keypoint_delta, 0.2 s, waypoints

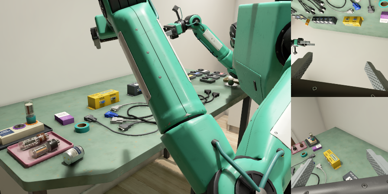R 47 110 1261, -91 29 -29, -30 1 96, 110. L -66 68 675, -12 42 90, -96 17 -21, 110. Camera 405, 0 32 95, 100 0 0

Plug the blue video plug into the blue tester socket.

R500500500499501501499500501 L488514529527498513508534475
